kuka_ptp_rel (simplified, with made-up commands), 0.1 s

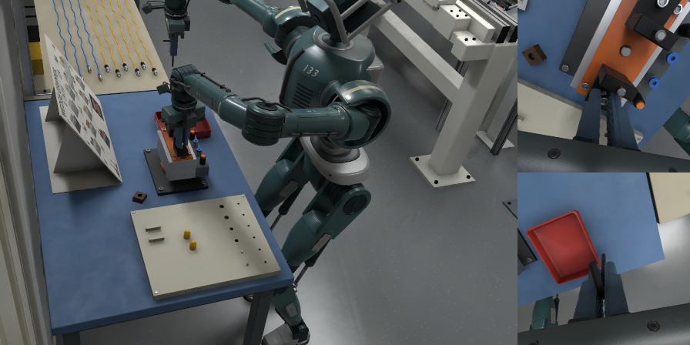R joints 94 72 -75 113 -82 107 -130, 390 -342 214, 0 0 -100, -13 -99 0, 5. L joints 104 15 -103 91 103 -80 -1, 450 10 132, 0 0 -100, -97 -26 0, 9. Torso joints 412. Base. Camera 821 1250 1155, -34 -68 -65, -93 34 13

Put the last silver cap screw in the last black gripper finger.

R: GRIP(0.0)
L: PTP_REL {A1 -0.18, A2 -0.02, A3 -0.08, A4 0.00, A5 -0.16, A6 0.13, A7 0.03}
L: GRIP(0.5)
